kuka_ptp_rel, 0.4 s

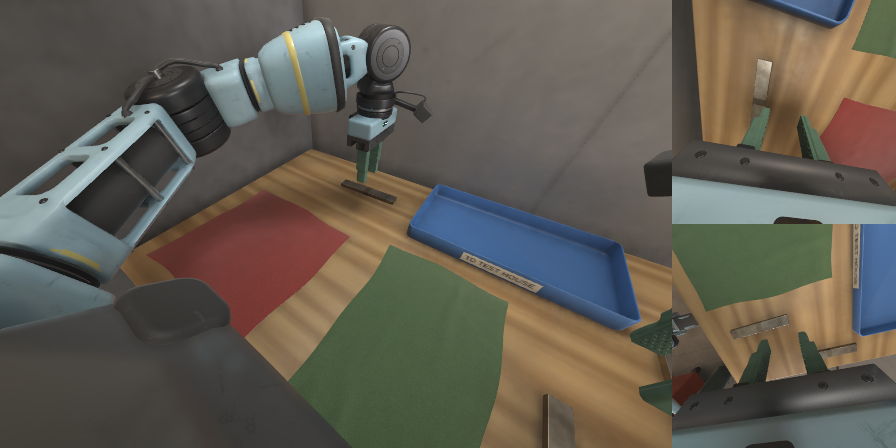R joints 153 35 -88 115 117 -96 -8, 422 -122 148, 1 0 -100, 100 -1 1, 40. L joints 139 37 -89 75 98 -101 -47, 621 259 90, 0 0 -100, -100 -6 0, 40. Torso joints 242. Base. Camera 229 50 346, 58 44 -69, 60 -80 0

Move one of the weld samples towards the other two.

L: PTP_REL {A1 -1.83, A2 -3.03, A3 -0.16, A4 -10.34, A5 -2.37, A6 0.93, A7 -6.91}
